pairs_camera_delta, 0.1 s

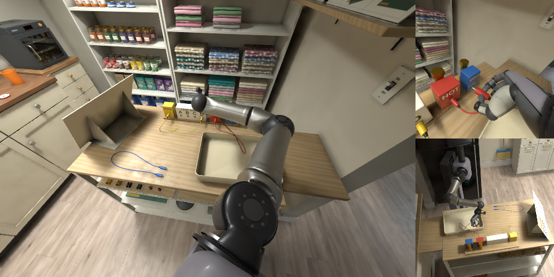R 53 -133 729, -7 15 99, 99 -9 8, 3, tips 15 27 90, 15 48 92, 6 38 53, -9 36 47. Base. Head -58 49. Camera 1472, 0 -66 -75

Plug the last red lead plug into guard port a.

position x=-36 y=+11 z=+13 rotation rx=-1.1 ry=+1.0 rz=+1.1 grip=-3 thumb thumb_x=+1 thumb_y=+5 thumb_z=-2 index index_x=+0 index_y=-4 index_z=-2 middle middle_x=+0 middle_y=+0 middle_z=+0 ring ring_x=+0 ring_y=+0 ring_z=+0 | base forward=+0 left=+0 turn_left=+0.0
